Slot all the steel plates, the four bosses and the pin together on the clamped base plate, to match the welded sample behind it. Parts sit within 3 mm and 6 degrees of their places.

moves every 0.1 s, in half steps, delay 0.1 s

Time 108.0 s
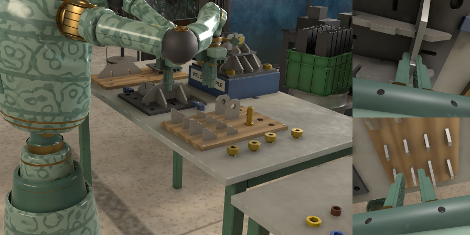C521 R527604596500600500553500415024e502558528 L494629659499600500553500415008e442545700

L498504500
L498508500
hold
hold
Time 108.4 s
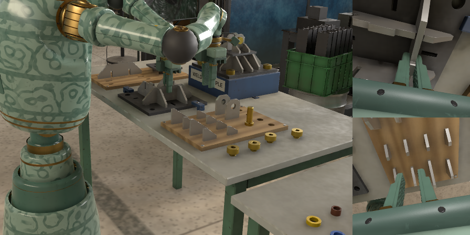C521 R527604596500600500553500415024e502558528 L494630659499600500553500415008e442546700

hold
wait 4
L500498500500500500512
hold
hold
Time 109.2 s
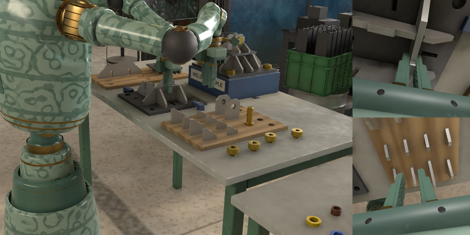C521 R527604596500600500553500415024e502558528 L494630659499600500553500415020e442546700

hold
hold
hold
L498476500
L498452500
